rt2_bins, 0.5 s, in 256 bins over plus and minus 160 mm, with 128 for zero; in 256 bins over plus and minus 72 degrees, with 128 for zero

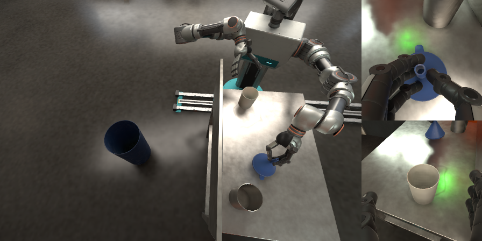R 452 -33 665, 65 59 -48, 69 -73 4, 126, tips 0 -76 145, 23 74 147, 0 74 146, -23 74 147. L 851 235 602, 62 -5 -79, -6 -100 2, 13, tips 0 15 144, 23 -5 145, 0 -15 148, -23 -4 145. Base. Camera 1185 -12 1368, -38 -26 -89, -47 88 -6

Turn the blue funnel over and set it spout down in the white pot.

0 127 158 135 126 114 138 0 128 128 128 128 128 128 128 128 128 128 128 128 75 122 155 104 144 118 254 128 130 130 128 126 129 128 127 128 128 127 128 128 128 128
